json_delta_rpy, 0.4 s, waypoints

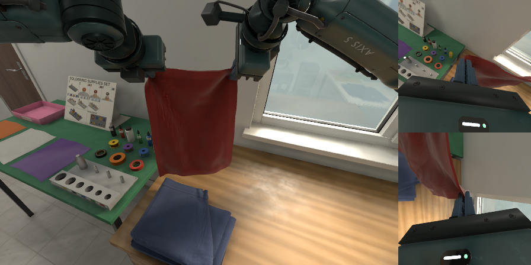R 533 -82 1296, 71 12 -69, 70 -5 71, 3. L 529 120 1299, 84 0 -54, 0 -100 1, 3. Base. Head 0 34. Camera 117 1 1411, 82 0 -57, 0 -100 0

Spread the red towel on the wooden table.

{"right": {"position": {"x": 0.2, "y": -0.7, "z": -0.1}, "rotation": {"roll": 0.0, "pitch": 0.0, "yaw": 0.1}, "grip": 0.00}, "left": {"position": {"x": 0.2, "y": -0.6, "z": 0.0}, "rotation": {"roll": 0.1, "pitch": 0.0, "yaw": 0.1}, "grip": 0.00}, "base": {"forward": 3.3, "left": 12.1, "turn_left": 0.8}}
